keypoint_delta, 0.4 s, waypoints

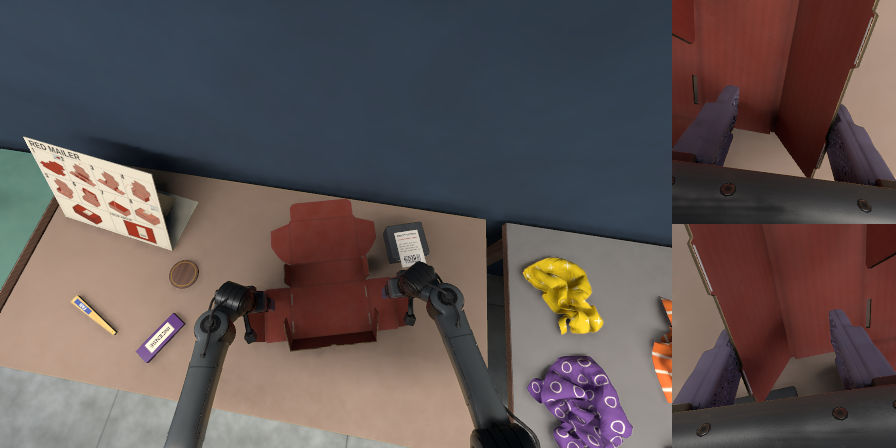R 187 935 139, -6 100 0, -99 -6 -10, 70. L -230 935 96, 5 100 1, -99 5 -9, 70. Base. Head 0 69. Camera 995, 0 93 36, 100 0 0

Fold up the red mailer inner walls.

R499499500462497497542503505 L501499501540497504460501496 B500500500 E499500
